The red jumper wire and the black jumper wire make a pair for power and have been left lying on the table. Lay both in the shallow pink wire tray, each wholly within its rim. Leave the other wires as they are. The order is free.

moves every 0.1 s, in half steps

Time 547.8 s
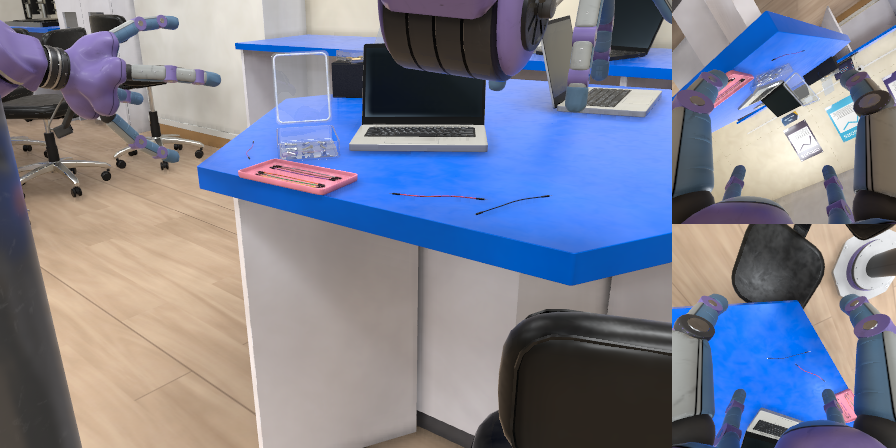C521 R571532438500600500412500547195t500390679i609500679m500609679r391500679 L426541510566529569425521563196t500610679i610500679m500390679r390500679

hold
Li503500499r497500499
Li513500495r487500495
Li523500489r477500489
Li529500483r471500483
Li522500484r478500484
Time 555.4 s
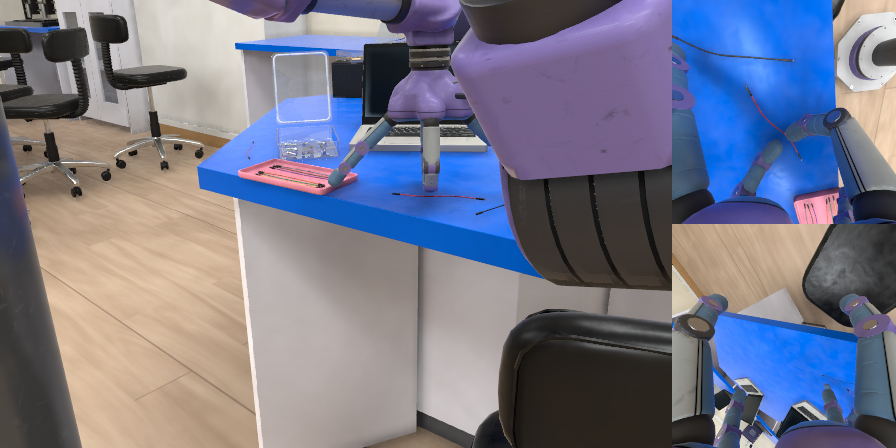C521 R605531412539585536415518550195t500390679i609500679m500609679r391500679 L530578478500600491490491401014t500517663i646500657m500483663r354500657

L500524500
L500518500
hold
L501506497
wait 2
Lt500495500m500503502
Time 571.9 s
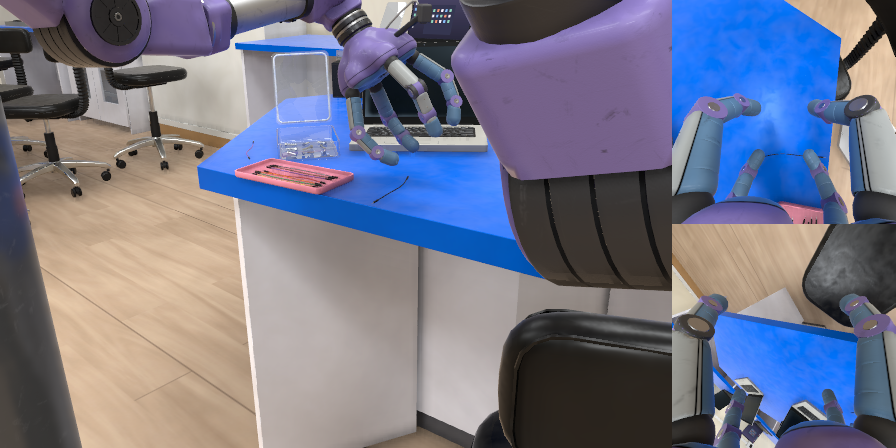C521 R605531412539585536415518550195t500390679i609500679m500609679r391500679 L527558487551581472516459410097t500558679i557500679m500442679r441499679

hold
hold
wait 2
Lt500502501i505500501m500498501r495500502
Lt500515503i521500502m500486503r477500503
Lt500533504i551500500m500467504r443500497
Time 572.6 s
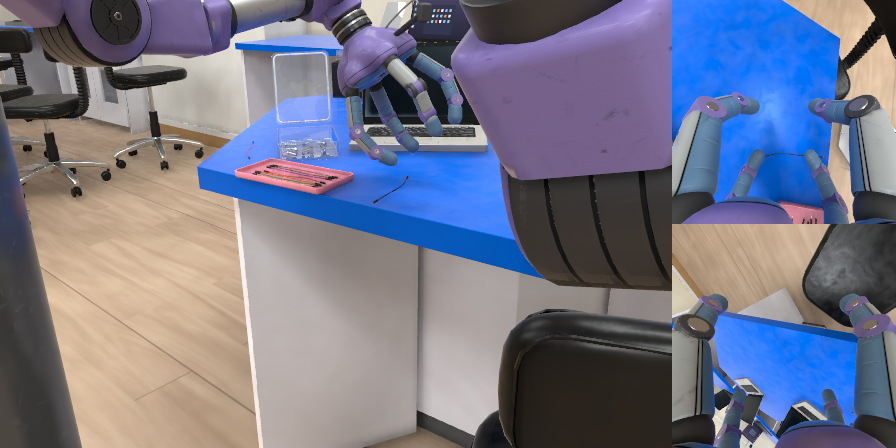C521 R605531412539585536415518550195t500390679i609500679m500609679r391500679 L527558487551581471516458410106t500563681i564500680m500437680r435500681

Lt500542500i568500488m500462500r428500483
Lt500533496i557500482m500464496r448500483
Lt500518496r470500484
Lt500508498i516500489r484500489
Li511500491r490500492
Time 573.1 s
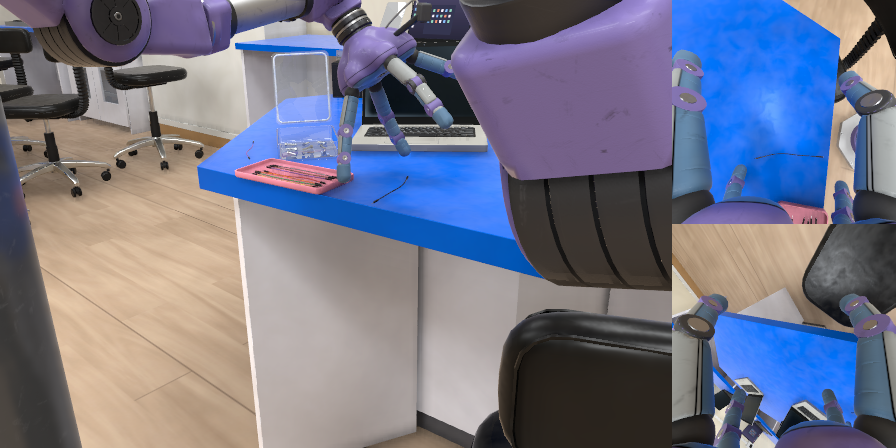C521 R605531412539585536415518550195t500390679i609500679m500609679r391500679 L527558487551581471516458410196t500609679i638500664m500391679r359500662

Lt500501500i508500493
hold
L500498500t500487500m500512500
L500492500499498503500
L500488500500496504500t500490499m500511500
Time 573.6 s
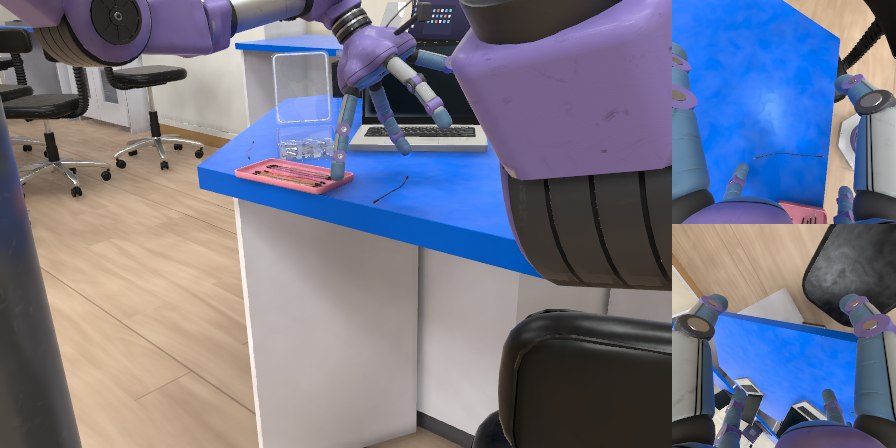C521 R605531412539585536415518550195t500390679i609500679m500609679r391500679 L527557487551581471516458411179t500599680i646500658m500401679r355500658

L498486501499494505500t500494499m500511499
L496492500498494508500t500495500m500511500
L496494500499492510500t500494500m500512500
L496496500500490512500t500493500m500513500
L494498501498490513500t500492500m500512500
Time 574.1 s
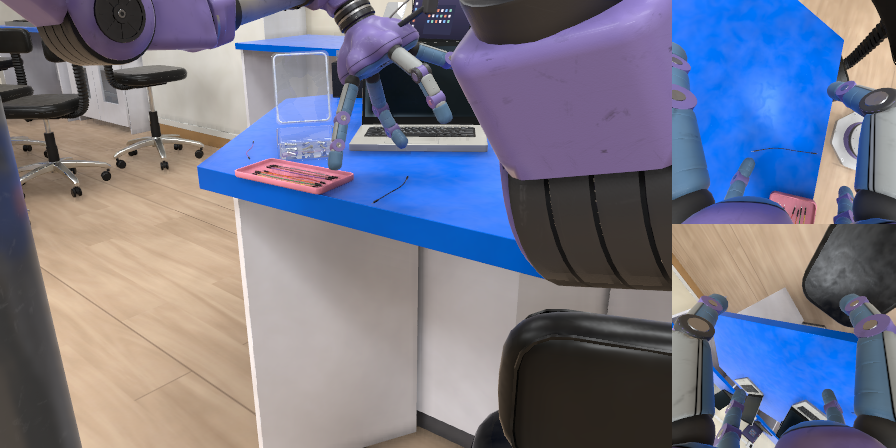C521 R605531412539585536415518550195t500390679i609500679m500609679r391500679 L526555487547584474524459412156t500591679i646500658m500416679r354500658

L494500501498488513500t500492500m500512500
L496502500498488513500t500492500m500512500
L495504499499488514500t500492500m500512500
L496506500499488514500t500492500m500512500
L496506500501488513500t500491500m500512500
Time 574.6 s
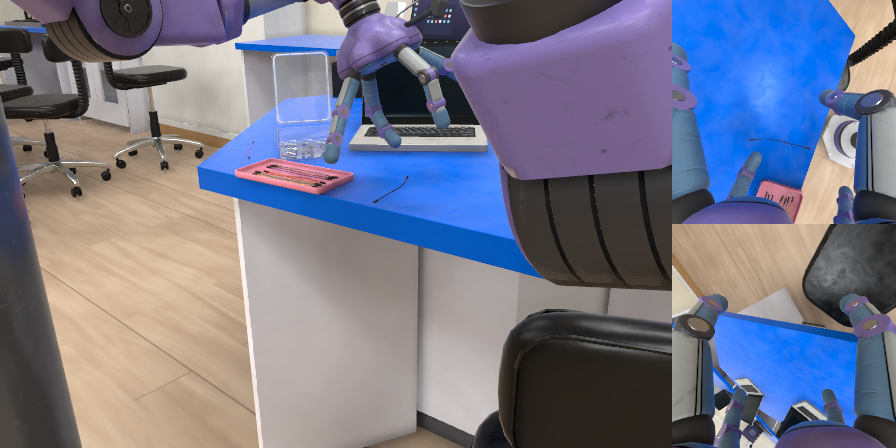C521 R605531412539585536415518550195t500390679i609500679m500609679r391500679 L524556487539589477540462417121t500576679i646500658m500436679r354500658

L494506501501488513500t500491500m500512500
L494506501500488512500t500489500m500512500
L496508500500488512500t500488500m500512498
L496510500501488513500t500488500m500512493
L495510499501488513500t500488500m500511490
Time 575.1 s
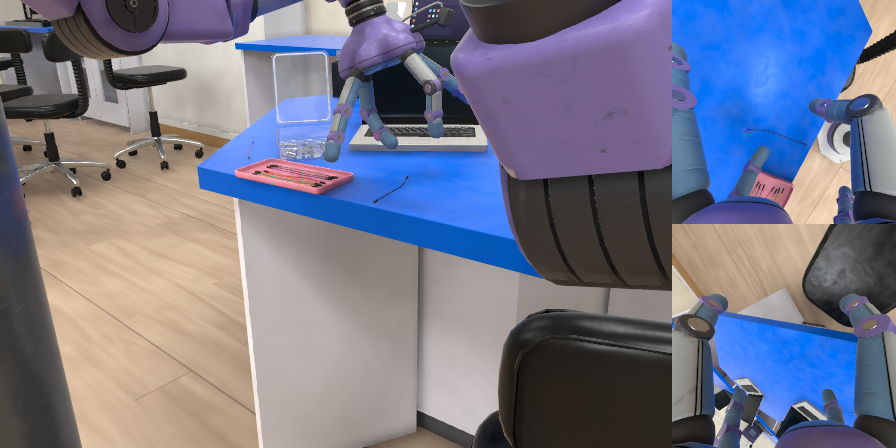C521 R605531412539585536415518550195t500390679i609500679m500609679r391500679 L523558488531593481553467422084t500559679i646500658m500455676r354500658

L493512500501488513500t500488500m500513487
L494514501502488511500t500488496m500512491
L496514500502488511500t500488491m500511495
L495514499503486512500t500489489m500509498
L496516500503486512500t500488488m500513499
